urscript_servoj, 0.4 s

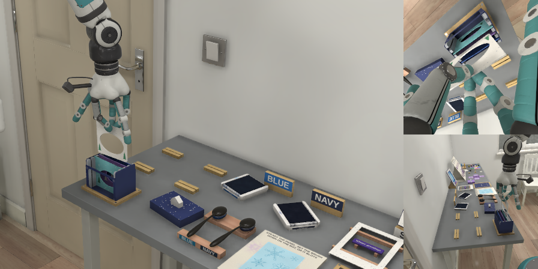R joints 8 18 132 2 27 -22, 452 -53 200, 6 1 -100, 97 22 6, 1, tips 0 -7 146, 100 -33 140, 6 6 148, -7 7 147, -89 -29 145. Torso joints 811. Camera -200 -1191 772, 59 70 -41, 78 -63 4
servoj([0.1459, 0.3109, 2.3056, 0.0312, 0.4697, -0.3912])
rq_move(254)
set_thumb([0.000, -0.007, 0.146])
set_index([0.100, -0.033, 0.140])
set_middle([0.006, 0.006, 0.148])
set_ring([-0.007, 0.007, 0.147])
set_little([-0.089, -0.029, 0.145])
set_torso([0.811])

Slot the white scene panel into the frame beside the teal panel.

servoj([0.1411, 0.2840, 2.3721, 0.0349, 0.4365, -0.3895])
rq_move(255)
set_thumb([0.000, 0.001, 0.141])
set_index([0.101, -0.033, 0.140])
set_middle([-0.002, -0.002, 0.142])
set_ring([0.001, -0.001, 0.141])
